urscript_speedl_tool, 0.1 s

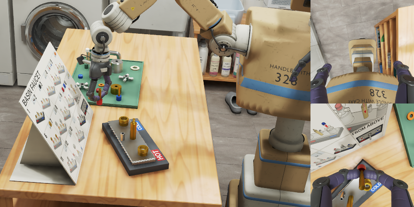R -124 836 1513, 0 100 1, 50 -1 87, 4, tips 0 -12 129, 0 9 130. L 517 624 1325, 0 100 0, -99 0 13, 126, tips 0 75 146, 0 -74 147. Base. Camera 1810, 4 48 87, 100 -8 0

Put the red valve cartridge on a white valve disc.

speedl(in_tool([-0.177, -0.140, -0.015, 0.00, 0.00, 0.00]), a=5) # right
rq_move(255) # right
set_thumb([0.000, 0.000, 0.000]) # right
set_index([0.000, 0.000, 0.000]) # right
speedl(in_tool([0.004, -0.002, 0.000, 0.00, 0.00, 0.00]), a=5) # left
rq_move(0) # left
set_thumb([0.000, 0.000, 0.000]) # left
set_index([0.000, 0.000, 0.000]) # left
set_base([0.000, 0.000, 0.00])
